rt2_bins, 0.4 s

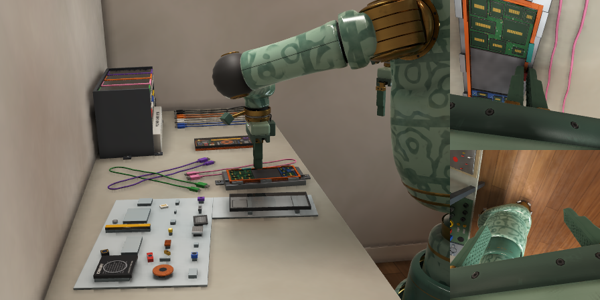R 379 -255 890, -1 0 -100, 0 -100 0, 110. L 509 163 794, 0 0 -100, 82 -57 0, 6. Base. Camera -504 1121 1285, 73 -61 -31, -65 -76 -3

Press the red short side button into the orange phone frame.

0 128 128 128 128 128 128 0 128 128 127 128 128 128 230 128 128 128
